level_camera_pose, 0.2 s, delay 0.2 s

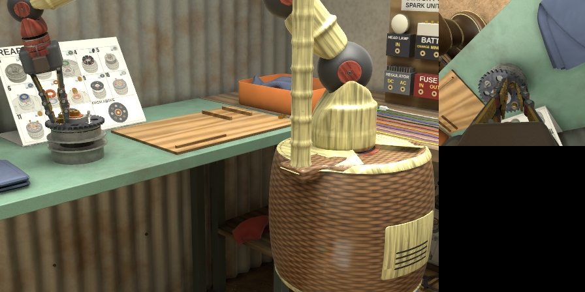R -410 336 1502, 14 97 20, -97 17 -16, 21. Base. Camera 1306, 0 27 96, 100 1 0
R398584626514597520403517484021 B500500500

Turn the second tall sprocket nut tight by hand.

R398585626513597520434524429012
